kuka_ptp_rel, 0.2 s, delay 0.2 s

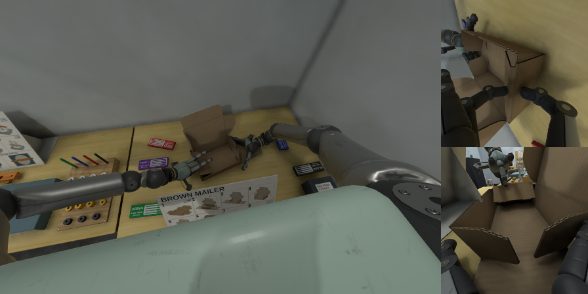R joints 53 33 -102 41 -31 78 105, 499 -165 820, -16 96 -23, 99 16 -1, 126, tips 0 -102 125, 23 109 123, 0 102 128, -23 102 129. L joints 57 49 -109 112 -3 -17 49, 442 34 846, 34 -67 -66, -17 65 -74, 18, tips 0 19 129, 23 -103 129, 0 -17 130, -23 -103 129. Torso joints 824. Base. Head -12 58. Camera 122 -15 1536, 52 -11 -85, -21 -98 0

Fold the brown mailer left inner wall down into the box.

R: PTP_REL {A1 0.43, A2 -3.34, A3 -2.55, A4 -5.82, A5 1.99, A6 3.85, A7 1.52}
R: SET_index({index_x 0.0, index_y -1.4, index_z 1.0})
L: PTP_REL {A1 0.00, A2 -0.01, A3 0.00, A4 0.04, A5 0.01, A6 -0.06, A7 -0.01}
L: GRIP(2.9)
L: SET_thumb({thumb_x 0.0, thumb_y 0.0, thumb_z -1.3})
